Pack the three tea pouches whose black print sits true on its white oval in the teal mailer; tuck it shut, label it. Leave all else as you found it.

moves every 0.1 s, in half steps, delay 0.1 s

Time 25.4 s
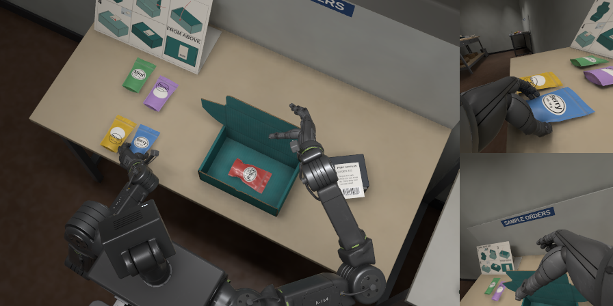C570 R529866398429551548557504582081t513490603i518589604m503590605r489590602l476588586e574883300 L416981422519583553591506459052t513493605i520429605m505427605r492466554l482467549e391936324

Lt500495500i500503500m500503500l501500498
Lt500495500i500503500m500504500r500500498
Li500503500r500500498l500499498
Lt500496499m500504499
Li500503500r500499499
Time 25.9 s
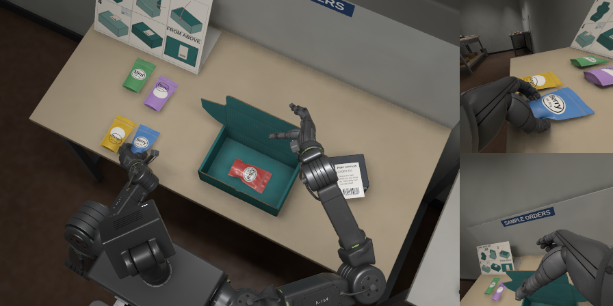C570 R529866398429551548557504582081t513490603i518589604m503590605r489590602l476588586e574883300 L416981422519583553591506459043t513487605i520433605m505431606r492466551l482467547e391936324

Lt500498500
Lm500502500r500500501l500500501
hold
Lt500499500r500501502l501501502
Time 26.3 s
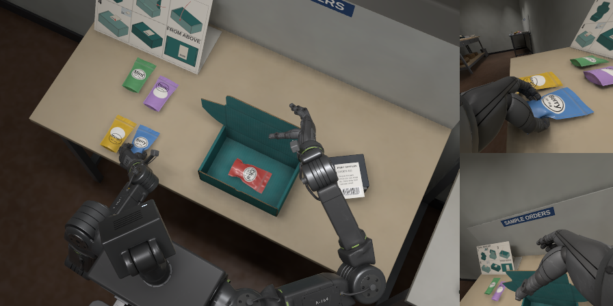C570 R529866398429551548557504582081t513490603i518589604m503590605r489590602l476588586e574883300 L416981422519583553591506459039t513486604i520435605m505433605r492465551l482466546e391936324

hold
Lr500500502
Ll500500501
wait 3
L500468500
L504436500502504500500
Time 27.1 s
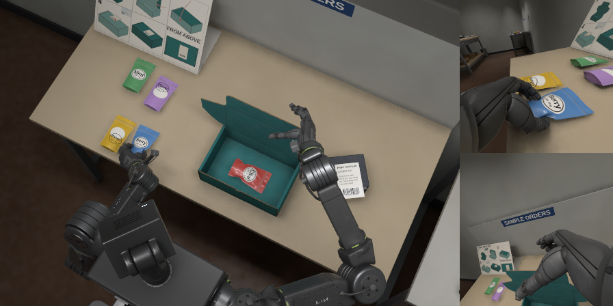C570 R529866398429551548557504582081t513490603i518589604m503590605r489590602l476588586e574883300 L416981422519583553591506459038t513486605i520436605m505434605r492466554l482467549e391936324

L512402503504512496500r500500501e476494502
L522382504509520495500l500500501e472492503
L534372505511530493500e484494500
L544374506513536493500e485496505
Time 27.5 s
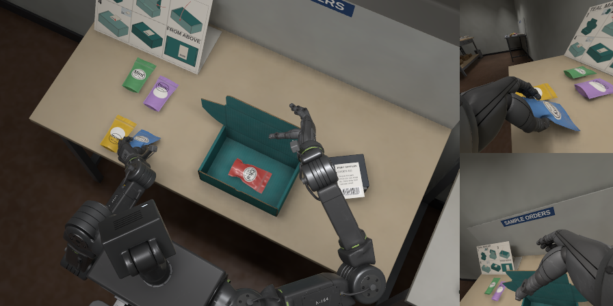C570 R529866398429551548557504582081t513490603i518589604m503590605r489590602l476588586e574883300 L418965423524581554588505453038t513486605i520436605m505434605r492466555l482467549e388936324

L552386507511542493500e480494516
L560404506511546493500e469490529
L564424504509548493500e462488538
L568442503507550493500e462486542
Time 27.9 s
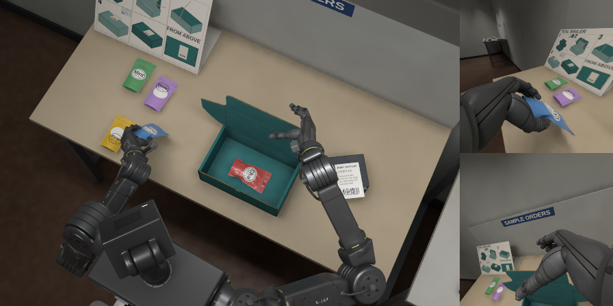C570 R529866398429551548557504582081t513490603i518589604m503590605r489590602l476588586e574883300 L427947424539577551575505434038t513486605i520436605m505434605r492466555l482467550e385935326

L570454503505550494500e463484547
L570462503503550494500e467482553
L572470499502550496500e468482555
L575474497502550496500
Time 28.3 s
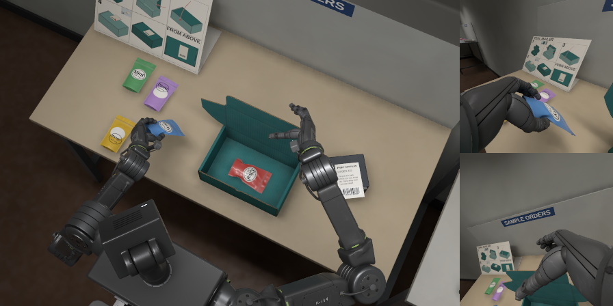C570 R529866399429551548557504582081t513490603i518589604m503590605r489590602l476588586e574883300 L439940425554574540554505416038t513486605i520436605m505434605r492466555l482467550e379932333

L577478493502550496500
L581484490500552498500
L584488484500552500500
L588494481500550500500
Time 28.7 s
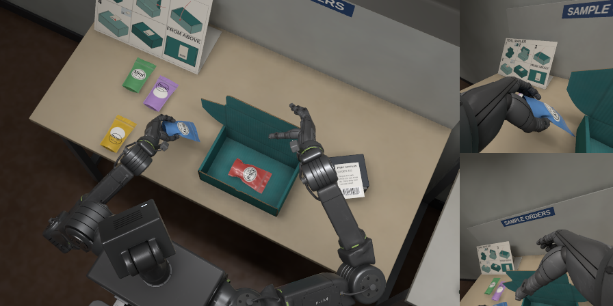C570 R529866399429551548557504582081t513490603i518589604m503590605r489590602l476588586e574883300 L451937423563574526533506406038t513486605i520436605m505434605r492466555l482467550e376930342

L591500475500550502500
L595504471502550502500e513486568
L600508468502550504500e523488569
L604510466502550504500
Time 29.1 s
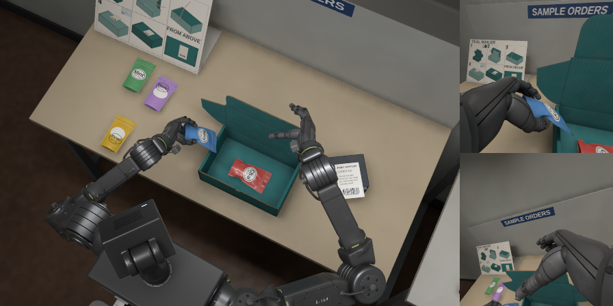C570 R529866399429551548557504582081t513490603i518589604m503590605r489590602l476588586e574883300 L468937419567574506501506400038t513486605i520436605m505434605r492466555l482467550e377928352

L610516463499550506500
L617520457501550508500
L623526452501544510500
L626532448503540510500
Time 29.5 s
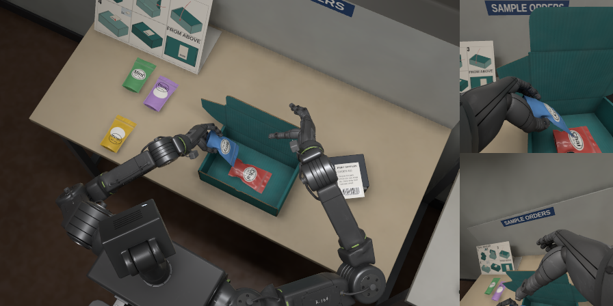C570 R529866399429551548557504582081t513490603i518589604m503590605r489590602l476588586e574883300 L483939413564577490477506403038t513486605i520436605m505434605r492466555l482467550e384927362

L628538444503534510500
L622538446505528511500
L588528458503518508500
hold
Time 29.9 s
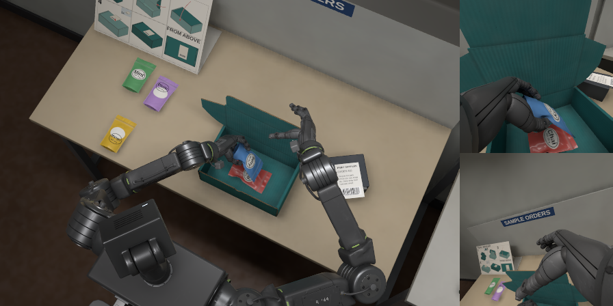C570 R529866399429551548557504582081t513490603i518589604m503590605r489590602l476588586e574883300 L505945403555581479456506410038t513486605i520436605m505434605r492466555l482467550e399930367

hold
hold
hold
hold
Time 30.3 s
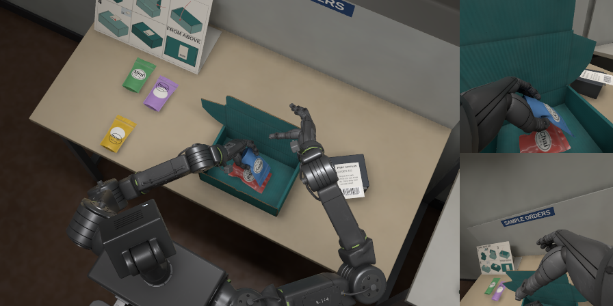C570 R529866398429551548557504582081t513490603i518589604m503590605r489590602l476588586e574883300 L509947401553582478454506411038t513486605i520436605m505434605r492466555l482467550e405930367

L500500498
hold
hold
L498498498
hold
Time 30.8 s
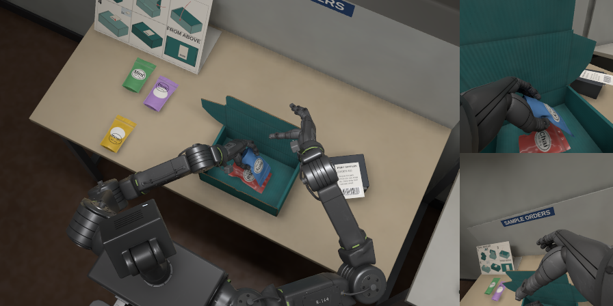C570 R529866398429551548557504582081t513490603i518589604m503590605r489590602l476588586e574883300 L509947401553582478454506411038t513486605i520436605m505434605r492466555l482467550e405930367

hold
hold
hold
hold
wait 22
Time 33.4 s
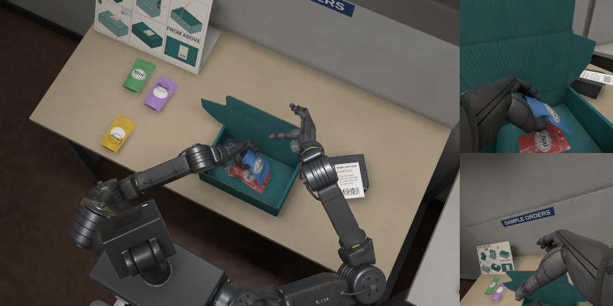C570 R529866398429551548557504582081t513490603i518589604m503590605r489590602l476588586e574883300 L509947401553582478454506411038t513486605i520436605m505434605r492466555l482467550e405930367

hold
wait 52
L509530495
L517562492502500500500
L523588488502500502500
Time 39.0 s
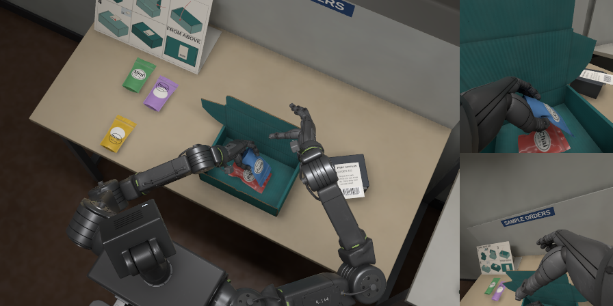C570 R529866398429551548557504582081t513490603i518589604m503590605r489590602l476588586e574883300 L510949401553582478454506411038t513486605i520436605m505434605r492466555l482467550e405930366

L523592488
L511584493502500502500
L496570500502500502500e503502494
L481558506e492498501
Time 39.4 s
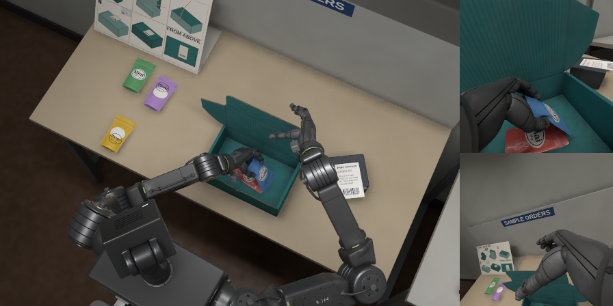C570 R529866398429551548557504582081t513490603i518589604m503590605r489590602l476588586e574883300 L513963400552583478454506411038t513486605i520436605m505434605r492466555l482467550e409933362

L475550512502500502500
L475546512
L477544510502500502500t499500500
L483530506t500504501i500496501m500497501
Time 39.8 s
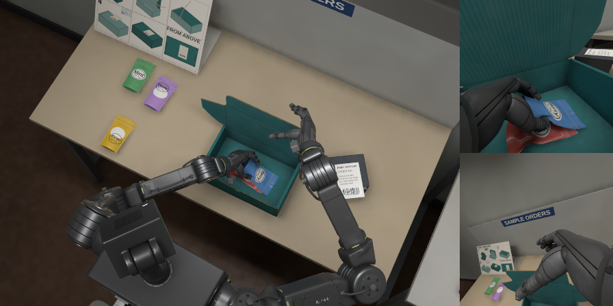C570 R529866398429551548557504582081t513490603i518589604m503590605r489590602l476588586e574883299 L510972402551583479454506412038t513486605i520436605m505434605r492466555l482467550e407933362

L490518503500500502500t500512501i500488501m500489501
Lt500516500i500483500m500485500r500500501
Lt500514499m500488499
Lt500508499i500493499
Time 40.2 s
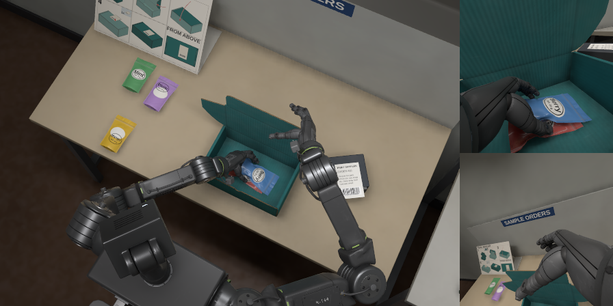C570 R529866398429551548557504582081t513490603i518589604m503590605r489590602l476588586e574883299 L509975402551584479454506412059t513496606i520424607m505424606r492466555l482467550e406933362

L498498498
Lm500499500
hold
hold
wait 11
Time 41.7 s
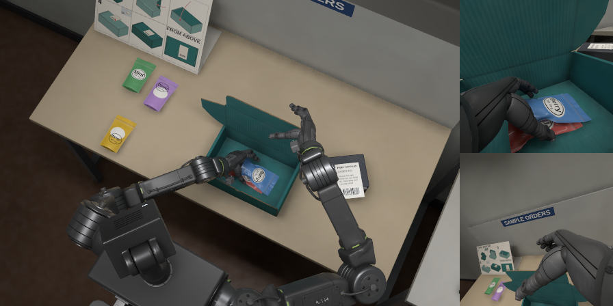C570 R529866398429551548557504582081t513490603i518589604m503590605r489590602l476588586e574883299 L509975402550584479454505412074t513504605i520417606m505417605r492466556l482467550e406933362

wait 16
L494452499500492498500t500502500i500498500m500498500
L486408501502484498500t500503500i500497500m500497500
L476372502502476496500t500505499i500495499m500494500
L463366506502472496500t500502499i500498499m500497500
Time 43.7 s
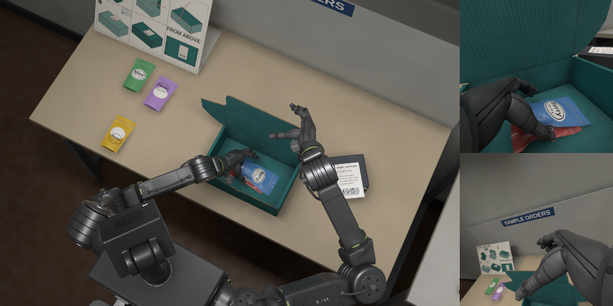C570 R529866399429551548557504582081t513490603i518589604m503590605r489590602l476588586e574883299 L508970402551584481457506410078t512506605i520415606m505416605r492466556l482467550e405933361

L436384518503466494500t500503499i500497499m500496500
L407412531503460494500i500497499e450500479
L381448541503456494500e433498469
L369474545503454494500e425496461
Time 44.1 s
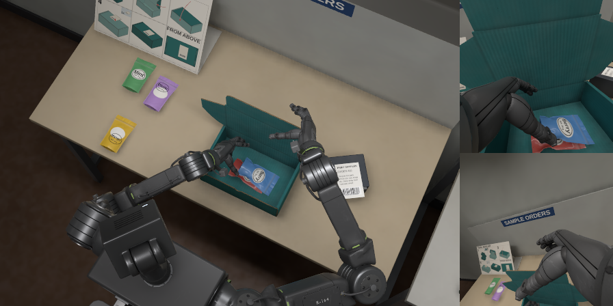C570 R529866398428551548557504582081t513490603i518589604m503590605r489590602l476588586e574883299 L500951405556582491473508404081t512510603i520412605m505411605r492466556l482467550e400934357

L363490549503454494500e424494454
L360496551503454494500e428492453
L362500553503454494500e434490451
L364502555503452494500e444490452
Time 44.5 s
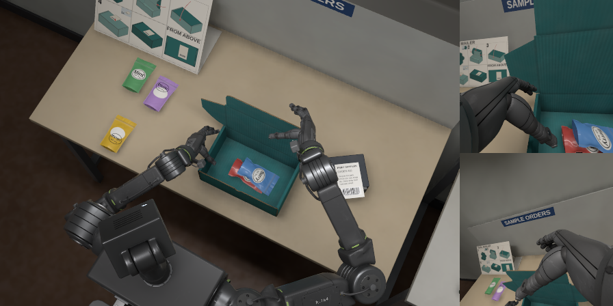C570 R529866398428551548557504582081t513490603i518589604m503590605r489590602l476588586e574883299 L479947414559580507498509400081t512510603i520411604m505410605r492466556l482467550e388933351

L367506561503452494500e458492458
L373512570503452494500t500499500i500501500m500501500e473496467
L383520583505452494500e494502479
L394528594505452494500i500501500e513508495
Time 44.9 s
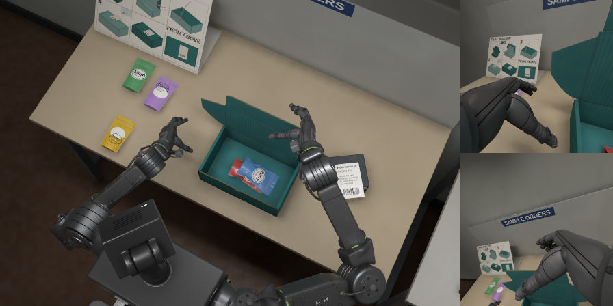C570 R529866398429551548557504582081t513490603i518589604m503590605r489590602l476588586e574883300 L457948424558578523524510403081t512510603i520411604m505410605r492466556l482467550e380931344

L402534601503450494500m500501500e529512507
L407536605503450494500t500499501m500501500e540514520
L409536608503450494500m500501500
L411536608503452494500i500501501m500501500
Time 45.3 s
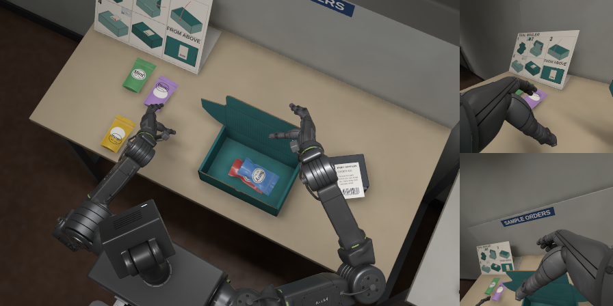C570 R529866399429551548557504582081t513490603i518589604m503590605r489590602l476588586e574883300 L441953440553576538549510413081t512509603i520412604m505412605r492466556l482467550e382932344

L411536608505452494500m500501500
L413536608503452494500m500502500e561502558
L413536608503452494500t500499500e562494568
L413536608503452494500i500501500e562486580
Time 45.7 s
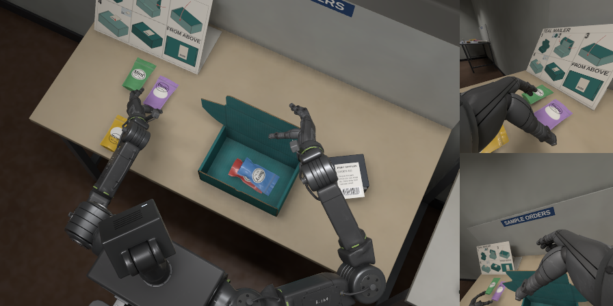C570 R529866399429551548557504582081t513490603i518589604m503590605r489590602l476588586e574883300 L428958456545574551568509427081t512508604i520413605m505413605r492466556l482467550e391934351

L413536610503452494500i500501500e565476591
L420534603503454494500e565466597
L443524573502466496500
L468512539
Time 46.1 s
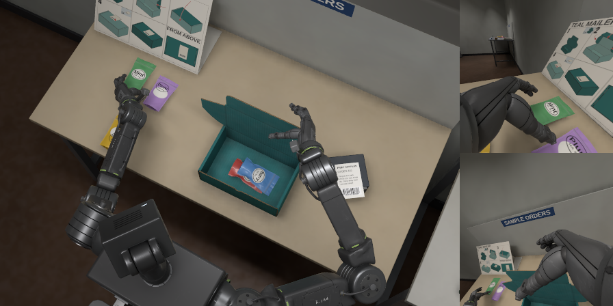C570 R529866399429551548557504582081t513490603i518589604m503590605r489590602l476588586e574883300 L414964475533572562585507447081t512507604i520414605m505414605r492466556l482467550e400931364

hold
hold
hold
hold
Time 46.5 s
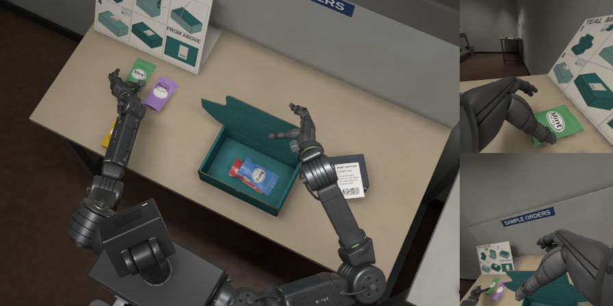C570 R529866398429551548557504582081t513490603i518589604m503590605r489590602l476588586e574883299 L408966482526571566590506457081t512507604i520414605m505414605r492466556l482467550e403928369

L507522511489498505500t500499500i500501500m500501500
L512546521481498508500
L514560523477498510500m500501500
L512558519481500508500
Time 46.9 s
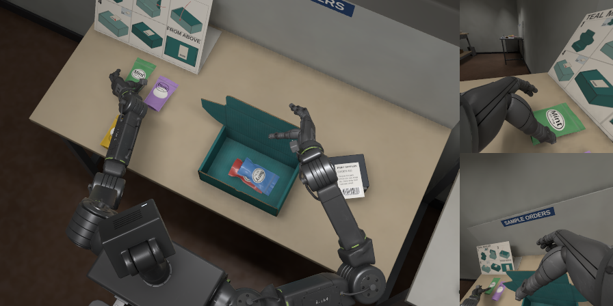C570 R529866398429551548557504582081t513490603i518589604m503590605r489590602l476588586e574883299 L409969484524574563590506458079t512506604i520415605m505415605r492466556l482467550e406927373

L507550511487500505500
L504542504
L500528498
hold
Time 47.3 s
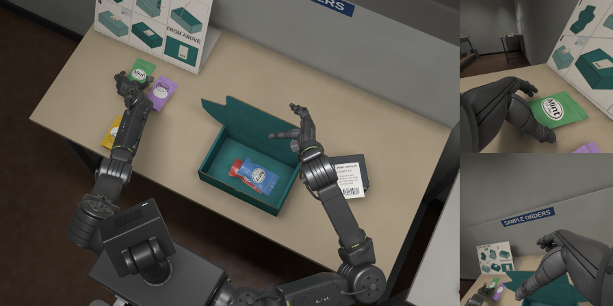C570 R529866399429551548557504582081t513490603i518589604m503590605r489590602l476588586e574883299 L410979487521580557590506457078t513506604i520415605m505415605r492466556l482467550e411921381

hold
Lt500495500i500503500m500503500
Lt500489500i500509500m500509500
Lt500486500i500512500m500512500
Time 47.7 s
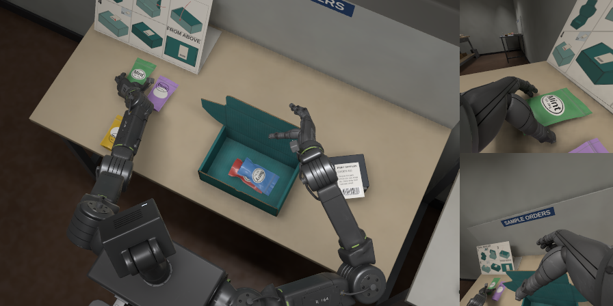C570 R529866399429551548557504582081t513490603i518589604m503590605r489590602l476588586e574883299 L410981486521580556590506457076t513505604i520416605m505416605r492466556l482467550e412920382

Lt500489500i500512500m500512500
Li500505500m500505500
Li500504500m500505500
Lt500496500i500501500m500502500
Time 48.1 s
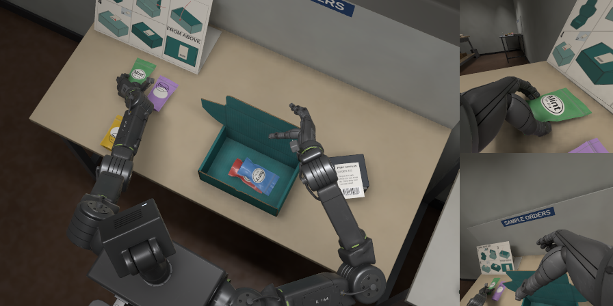C570 R529866399429551548557504582081t513490603i518589604m503590605r489590602l476588586e574883299 L410981486521580556590506457050t513491604i520430605m505428605r492466556l482467550e412920382

Lt500494500i500503500m500503500r500500498l500500499
Lt500494500l500500498
Lt500495500i500503500m500503500r500500497
Lt500496500i500503500l500500498
Lr499500498
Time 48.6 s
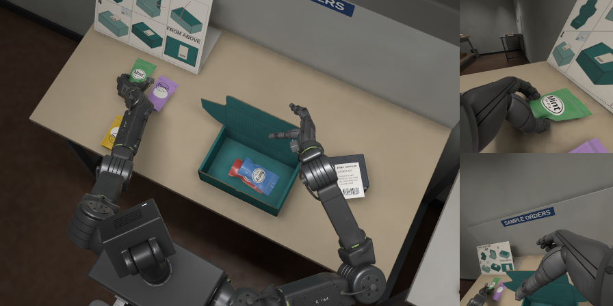C570 R529866399429551548557504582081t513490603i518589604m503590605r489590602l476588586e574883299 L410981486521580556590506457043t513487604i520432605m505430605r492466553l482467548e412920382

Lm500502500
Lt500499500
Lr500500501
Ll501500501
hold
Lr500500501l500500501
Lr500500501l500500501
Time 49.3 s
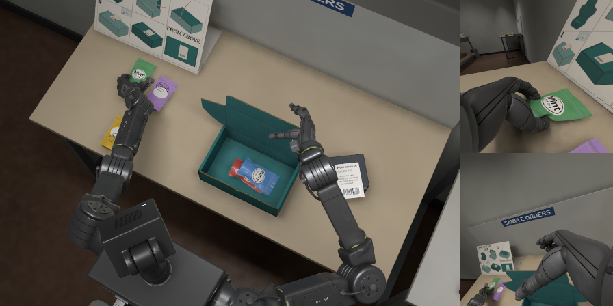C570 R529866399429551548557504582081t513490603i518589604m503590605r489590602l476588586e574883299 L410981486521580556590506457040t513486604i520434605m505432606r492466553l482467548e412920382

Lr500500501
hold
Lr500500501l500500501
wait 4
L500466496
L501434488502504500500
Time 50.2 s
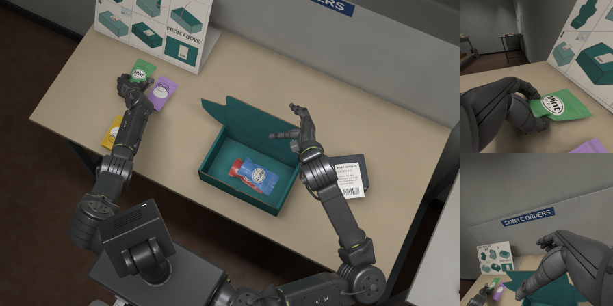C570 R529866399429551548557504582081t513490603i518589604m503590605r489590602l476588586e574883299 L410981486521580556590506457040t513486604i520434605m505432606r492466554l482467549e412920382

L503404466504512498500
L508390442507520495500e436556413
L514384421509528493500e423550406
L519384409511534493500e417538407
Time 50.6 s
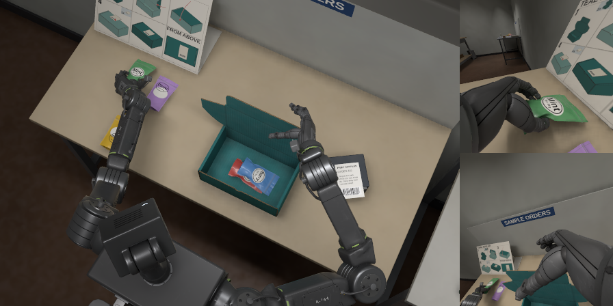C570 R529866399428551547557504582081t513490603i518589604m503590605r489590602l476588586e574883299 L411969483525579556588506453040t513486604i520434605m505432606r492466554l482467549e406927373

L528392400511538493500e416524411
L535404393509542493500e416514415
L545422386507546495500e418506416
L552440378507548495500e420498418
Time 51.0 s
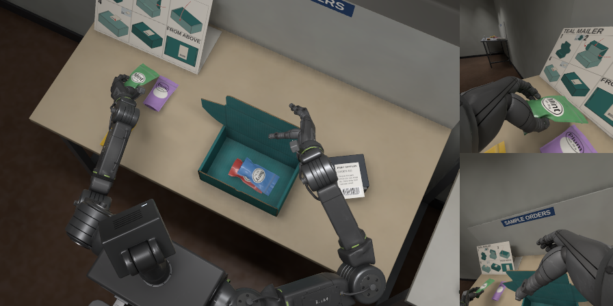C570 R529866398429551547557504582081t513490603i518589604m503590605r489590602l476588586e574883299 L414953470536575555580506440040t513486604i520434605m505432606r492466554l482467549e392932358

L560456375505550494500e421490420
L563466372503550494500e425484424
L565470372500552496500e426476432
L567474372500552496500e430472439
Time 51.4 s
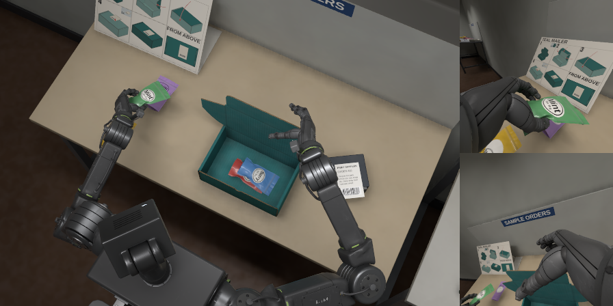C570 R529866398429551547557504582081t513490603i518589604m503590605r489590602l476588586e574883300 L424942448553572545560506420040t513486604i520434605m505432606r492466554l482467549e380931345

L567474372500552496500e431466447
L569476374502552496500e436464456
L576478383500552496500e446464475
L589482396500554496500
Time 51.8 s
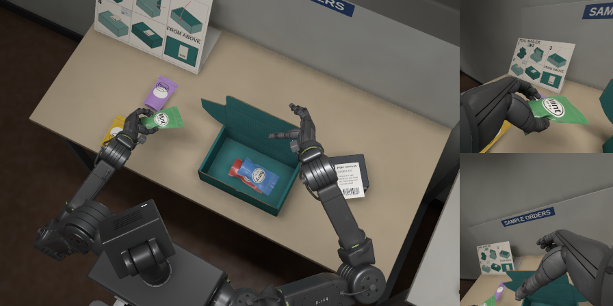C570 R529866399429551547557504582081t513490603i518589604m503590605r489590602l476588586e574883300 L435938428564571529535506407040t513486604i520434605m505432606r492466554l482467549e369927335

L604488422500554498500
L620496445500552502500
L633502471500550504500
L642508490499546506500
